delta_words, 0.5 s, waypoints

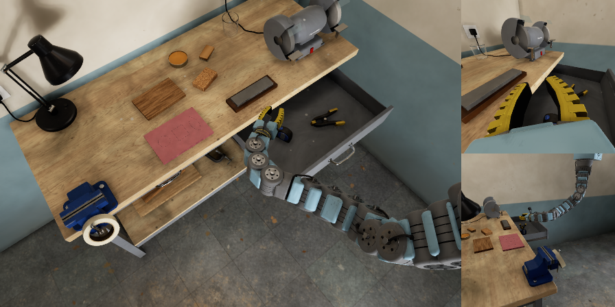R 155 982 708, 41 15 90, 90 -25 -37, 30. Base. Camera 1222, -2 88 47, 100 2 0

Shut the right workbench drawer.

R right 86 down 22 near 1 tipnear 14 ccw 2 tipleft 2 close 23 B500500500
